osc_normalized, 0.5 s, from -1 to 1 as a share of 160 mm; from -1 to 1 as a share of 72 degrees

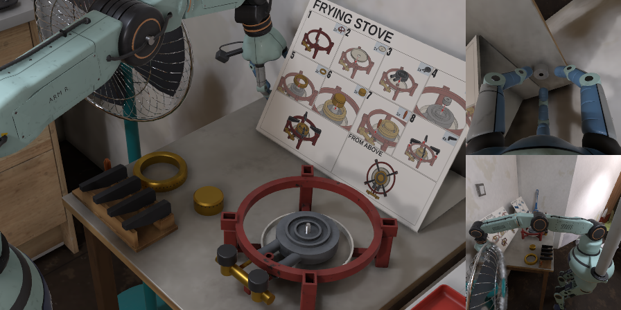R 671 310 41, 23 -8 -97, 71 69 11, 42, tips 0 -29 147, 25 15 147, -25 15 147. Base. Camera 4 -892 909, 34 72 -61, 90 -43 -1

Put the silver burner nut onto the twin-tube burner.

[0.008, -0.020, -0.122, 0.000, 0.000, 0.000, 0.41, 0.000, 0.000, 0.000, 0.000, 0.000, 0.000, 0.000, 0.000, 0.000, 0.000, 0.000, 0.000]
